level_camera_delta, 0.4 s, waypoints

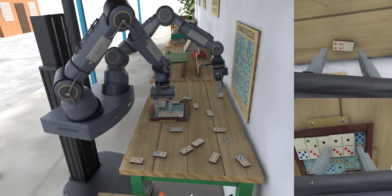R 42 485 924, -1 100 0, -99 -1 17, 53. L 372 468 1101, 14 99 -6, 37 0 93, 61. Base. Camera 518, -3 41 91, 100 8 0

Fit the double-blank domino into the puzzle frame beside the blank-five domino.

R510477480500492500500 L500500500 B500500500
